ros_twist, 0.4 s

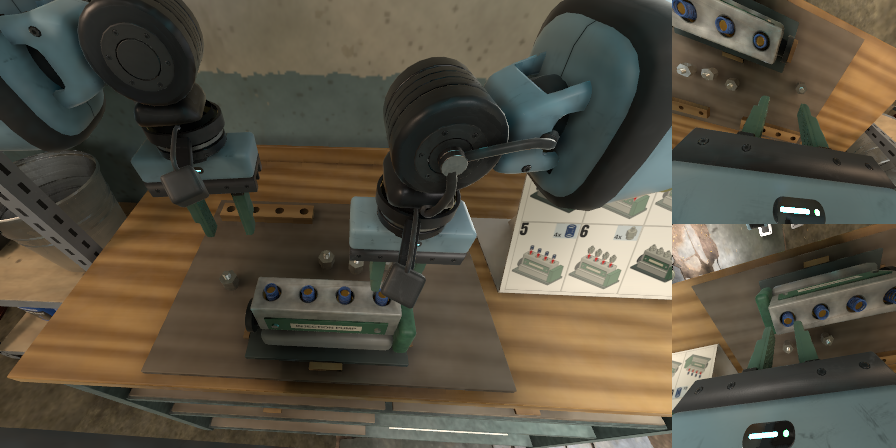R 377 -54 166, 0 0 -100, -1 100 0, 28. L 432 160 198, 0 -1 -100, -13 99 0, 41. Base. Head 3 48. Camera 195 5 472, 67 4 -74, 6 -100 0

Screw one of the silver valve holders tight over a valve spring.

right_twist: {linear: {x: 0.063, y: -0.165, z: 0.077}, angular: {x: 0.00, y: 0.00, z: 0.00}}
right_gripper: {position: 0.028}
left_twist: {linear: {x: 0.090, y: -0.165, z: -0.105}, angular: {x: 0.01, y: 0.00, z: 0.58}}
left_gripper: {position: 0.041}
cmd_vel: {linear: {x: 0.000, y: 0.000}, angular: {z: 0.000}}
head: {pan: 0.00, tilt: 0.00}
